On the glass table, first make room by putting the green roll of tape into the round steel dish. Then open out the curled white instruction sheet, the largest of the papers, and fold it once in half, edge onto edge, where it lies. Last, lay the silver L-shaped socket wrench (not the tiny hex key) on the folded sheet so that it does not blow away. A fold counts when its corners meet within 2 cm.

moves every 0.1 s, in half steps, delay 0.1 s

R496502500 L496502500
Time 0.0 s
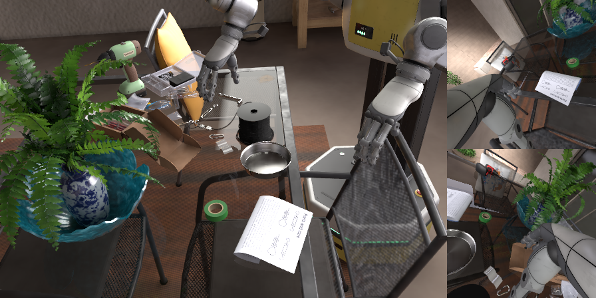C537 R488661525500600500427500432104t509490633i525612635m507613635r489613631e480614628 L574650437500600500573500568104t509510633i525388635m506387635r489387631e668643444

hold
R498504500r500489501
R498504500r499455493
Ri501500500r499437468 L498502500
Rr500448443
Rr500477450
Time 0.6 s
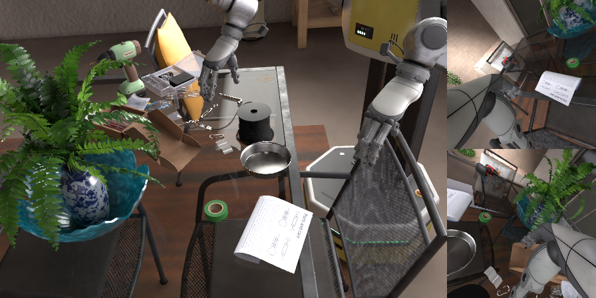C537 R488661525500600500427500432104t509490633i525612635m507613635r488566622e480614628 L574650437500600500573500568104t509510633i525388635m506387635r489387631e668643444

Rr501496474
Rr501500492
Rt500502501i500499500r501500498
R498508490t501506501i500496501m500496500
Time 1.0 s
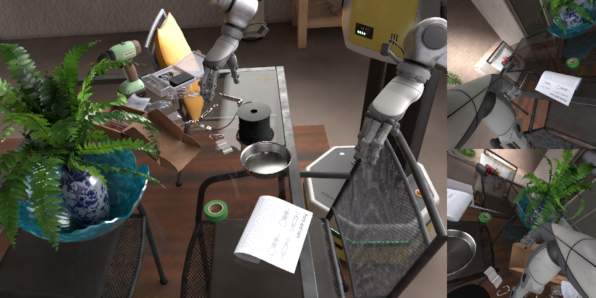C537 R488661525500600500427500432104t509490633i526612635m507613635r489543572e480614628 L574650437500600500573500568104t509510633i525388635m506387635r489387631e668643444

R501516472500498500500t501505501i500494501m500495500
R504528446500496500500t500503500i500495500m500495500 L496502500
R509538424500496500500i500496500m500495500
R508544410500496500500i500497499m500495500
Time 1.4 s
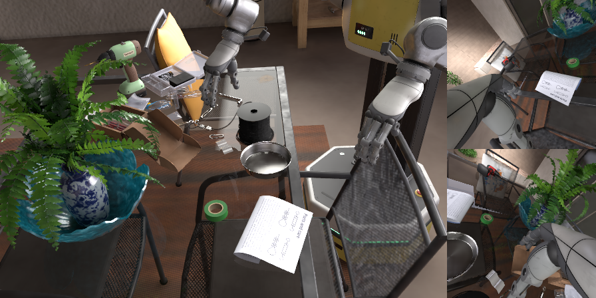C537 R489664520500600500428500431096t509495634i526606636m506608635r489543571e480616622 L574650437500600500573500568104t509510633i525388635m506387635r489387631e668643444

R506544404498494500500
R504546402498494500500t499502500i500498500m500498500
R500546402498494500500t500519502i499490501m500489500r500500497
R496544400498494500500t500501500i500500501m500499500r500501500
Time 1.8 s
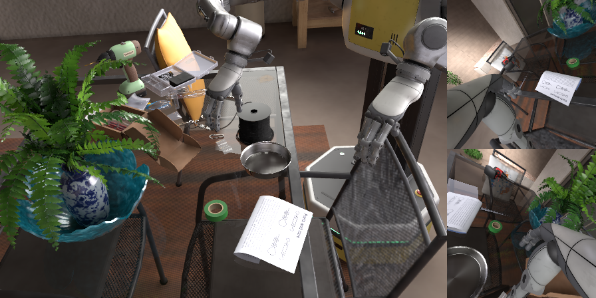C537 R491672500500600501430500428091t510496634i526602635m506603635r489543571e482623603 L574650437500600500573500568104t509510633i525388635m506387635r489387631e668643444

R490542400498494500500t500499499i500502500r500500501
R484540399498494502500t499494498i500505499m500506500
R478540399498496502500i500502499
R476540401498496500500
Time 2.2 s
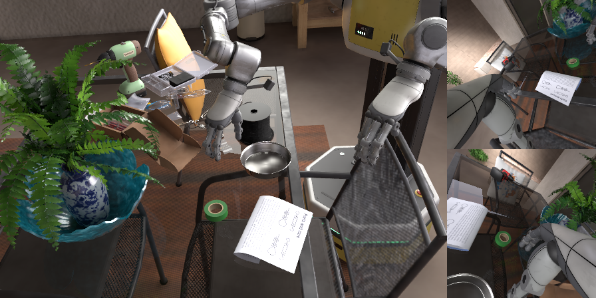C537 R490681478501600501434501425086t510500634i525601636m506602635r489543571e488628584 L574650437500600500573500568104t509510633i525388635m506387635r489387631e668643444

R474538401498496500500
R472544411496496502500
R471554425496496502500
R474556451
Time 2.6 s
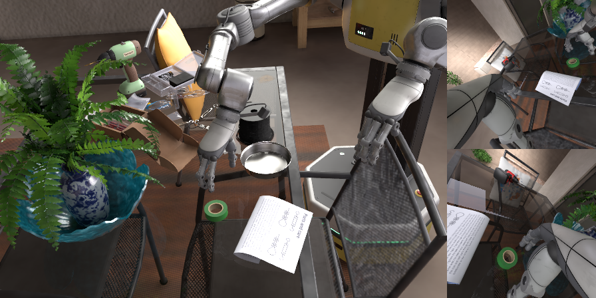C537 R485689458501600501436502423087t510500634i525603635m506603635r489543572e500632565 L574650437500600500573500568104t509510633i525388635m506387635r489387631e668643444

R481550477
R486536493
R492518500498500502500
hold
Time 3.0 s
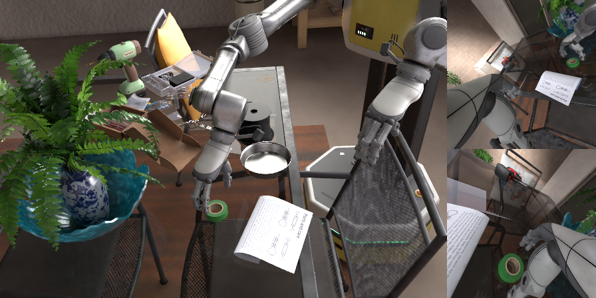C537 R481698451501600500437501423087t510500634i525603635m506603635r489543572e508636557 L574650437500600500573500568104t509510633i525388635m506387635r489387631e668643444

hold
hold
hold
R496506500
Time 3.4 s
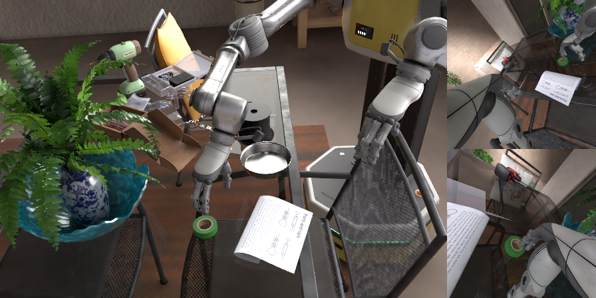C537 R481699451500600500437500422087t510500634i525603635m506603635r489543572e508637557 L574650437500600500573500568104t509510633i525388635m506387635r489387631e668643444

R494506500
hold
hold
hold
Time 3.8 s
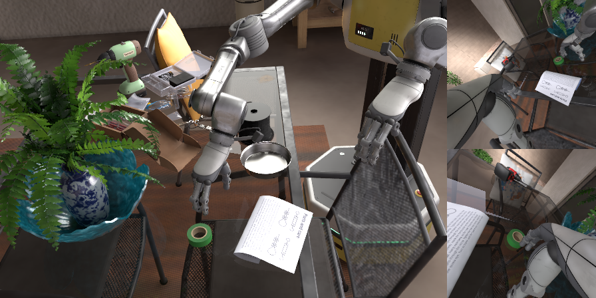C537 R481699451500600500437500422087t510500634i525603635m506603635r489543572e508637557 L574650437500600500573500568104t509510633i525388635m506387635r489387631e668643444

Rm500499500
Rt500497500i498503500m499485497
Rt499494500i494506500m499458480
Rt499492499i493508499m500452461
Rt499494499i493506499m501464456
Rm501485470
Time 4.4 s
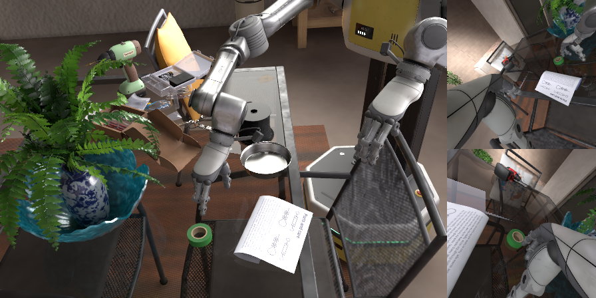C537 R481699451500600500437500422076t509494634i520609635m505561614r489543572e508637557 L574650437500600500573500568104t509510633i525388635m506387635r489387631e668643443

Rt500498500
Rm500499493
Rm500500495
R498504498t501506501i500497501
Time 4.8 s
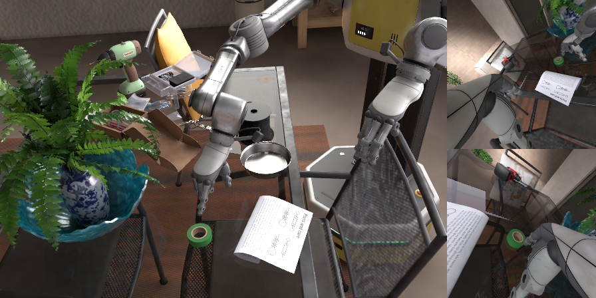C537 R481699451500600500437500422074t509490633i516612634m506547584r489543572e508637557 L574650437500600500573500568104t509510633i525388635m506387635r489387631e668643443

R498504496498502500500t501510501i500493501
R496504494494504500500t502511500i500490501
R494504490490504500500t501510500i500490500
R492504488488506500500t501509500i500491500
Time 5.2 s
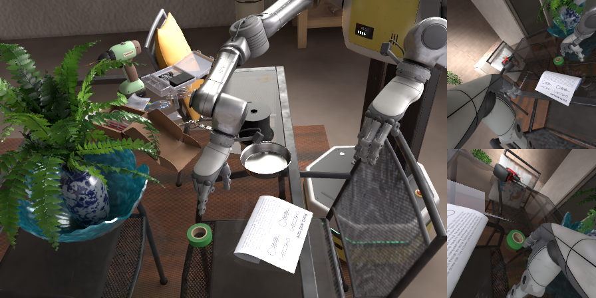C537 R481699450500600498436498423060t510500634i516605636m506547580r489543572e508637557 L574650437500600500573500568104t509510633i525388635m506387635r489387631e668643444

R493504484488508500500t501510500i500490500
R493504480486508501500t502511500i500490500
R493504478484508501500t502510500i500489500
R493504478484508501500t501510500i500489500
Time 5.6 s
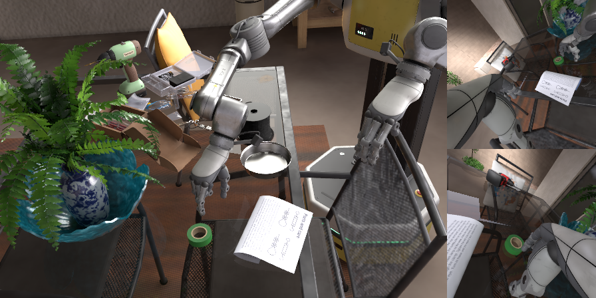C537 R479699446500599489432491427041t512512634i516592635m506547580r489543572e509638556 L574650437500600500573500568104t509510633i525388635m506387635r489387631e668643444

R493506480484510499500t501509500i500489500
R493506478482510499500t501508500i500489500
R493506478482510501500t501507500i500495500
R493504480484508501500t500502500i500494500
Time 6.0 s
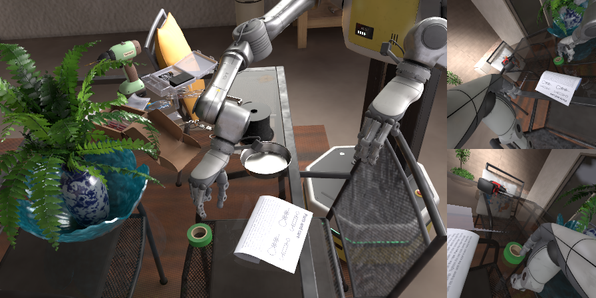C537 R478700441498597477427483434023t514523634i516578636m506547580r489543572e511639555 L574650437500600500573500568104t509510633i525388635m506387635r489387631e668643443

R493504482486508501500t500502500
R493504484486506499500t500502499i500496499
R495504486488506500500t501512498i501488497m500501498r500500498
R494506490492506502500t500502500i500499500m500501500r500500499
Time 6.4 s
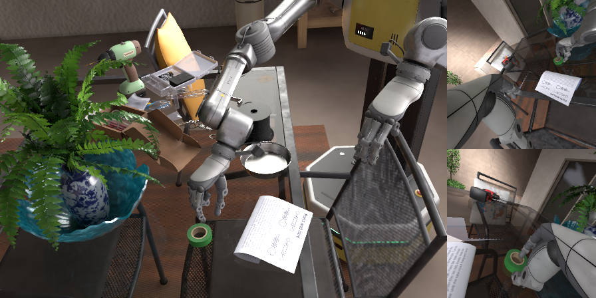C537 R477700436496594466424476440017t515527634i516573635m506546580r489543572e513640553 L574650437500600500573500568104t509510633i525388635m506387635r489387631e668643443

R496504492494504502500t500503500i500496500
R496504494t499496501i499506501r500500501
Rm500500501
R498502500
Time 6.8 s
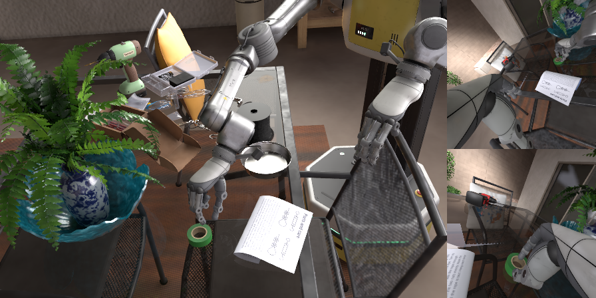C537 R477700434495592462422472443011t515531634i517569635m506547580r489543571e515641552 L574650437500600500573500568104t509510633i525388635m506387635r489387631e668643444

hold
Rt500499500
R496512502t500502500i500498500
R496526500t501506499i501495499m500500499
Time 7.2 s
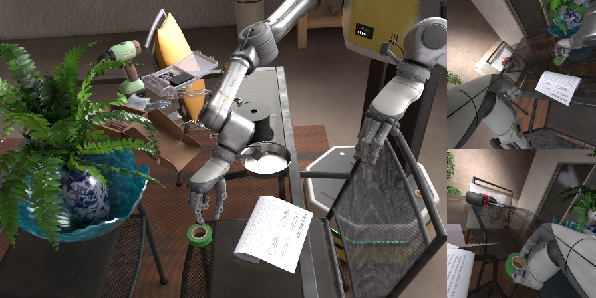C537 R477700434495592462422472443015t515529634i516573635m507547580r489543571e515641552 L574650437500600500573500568104t509510633i525388635m506387635r489387631e668643444

R496536500498502498500t500501500i500500501m500499500
R498536500t500501500i500499500
R498528500t501509498i501491498m500500498r500500498
Rt500499501i500499500m500501500r500500501
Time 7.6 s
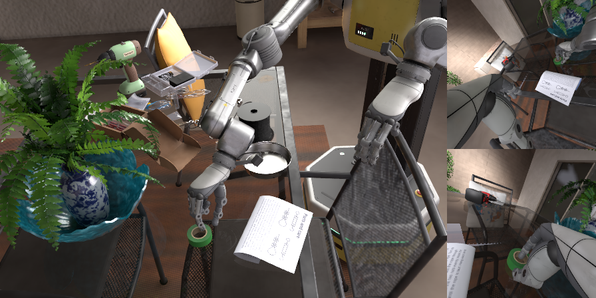C537 R476706434495592462422473444011t516532634i517571636m507547580r489543571e518643550 L574650437500600500573500568104t509510633i525388635m506387635r489387631e668643444

R498506502i499502501r500500501
Rr500500501
hold
R500504500502498500500t501505500i500496500
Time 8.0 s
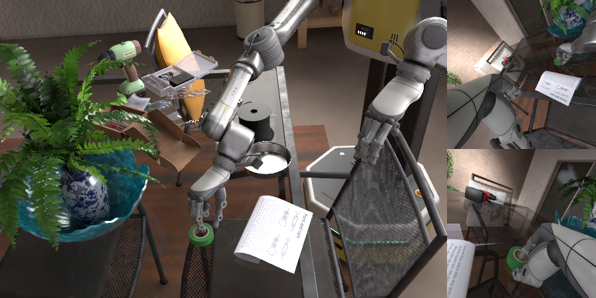C537 R476707434495592462422472444011t515532635i517570636m507547580r489543572e519644549 L574650437500600500573500568104t509510633i525388635m506387635r489387631e668643444

Rt501507500i500494500
Rt501507500i500493500
Rt501506500i501493500
Rt500502499i500497499
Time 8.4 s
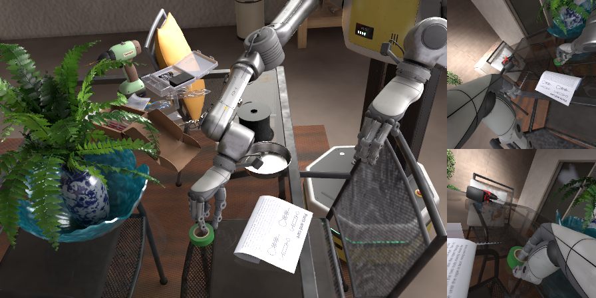C537 R476707434495593462422473443003t516537635i517565636m507548580r489543571e519644549 L574650437500600500573500568104t509510633i525388635m506387635r489387631e668643444

Rt500507497i501492497m500499499r500500499
Rt501512495i502488495m500500496r500500497
R498504500t502516495i503485495r500500497
Rt501516495i502487495m500500497r500500497
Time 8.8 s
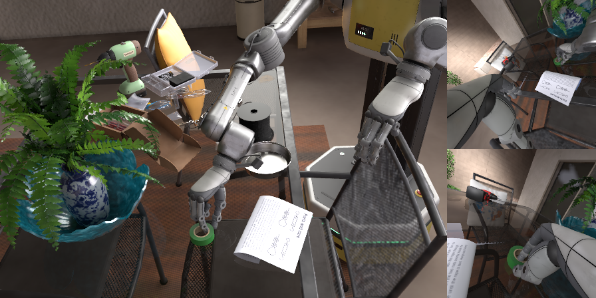C537 R476707434495593462422473443001t516538634i517563635m507547579r489543570e519644549 L574650437500600500573500568104t509510633i525388635m506387635r489387631e668643444

Rt501515495m500500497r500500497
R498492502t501515495m500500497r500500497
R500472504t501515495m500500497r500500497
R505446514500498500500t501515495m500500497r500501497e455480532
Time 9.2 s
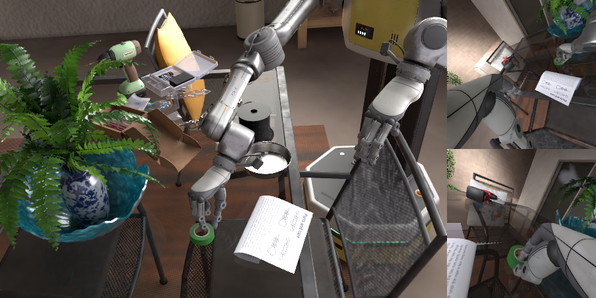C537 R476707434495593462422473443000t517539634i517563635m507548574r489543566e518644549 L574650437500600500573500568104t509510633i525388635m506387635r489387631e668643444

R515424529502498500500t501515495m500500497r500501497e436470549
R528426549504496498500t501515495m500500497r500501497e429468561
R543448570506494496500t501515495m500500497e433478569
R555472584508492494500t501515495m500500497r500501498e441486572
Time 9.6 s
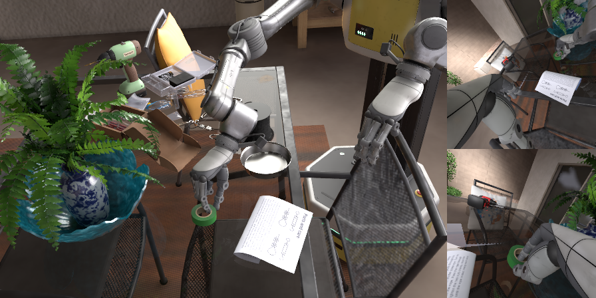C537 R480693440495593463423473442001t517539634i517563635m507548571r489545562e505638561 L574650437500600500573500568104t509510633i525388635m506387635r489387631e668643444

R560488591510490492500t501515495m500501498
R560496593510490492500t501515495r500502499
R560498593510490492500t501515495
R560498593510490492500t501515495
